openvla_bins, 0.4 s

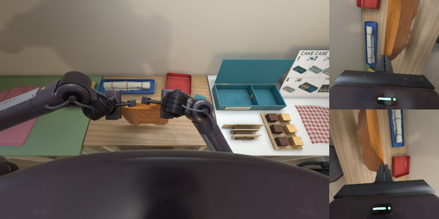R -7 -27 590, -19 -5 98, 5 -100 -4, 2. L -198 -26 589, 1 -8 100, 0 100 8, 2. Base. Head 0 62. Camera 757, 0 -47 -88

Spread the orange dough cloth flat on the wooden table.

126 86 181 125 156 121 5 128 86 181 120 129 128 4 128 128 128 128 128
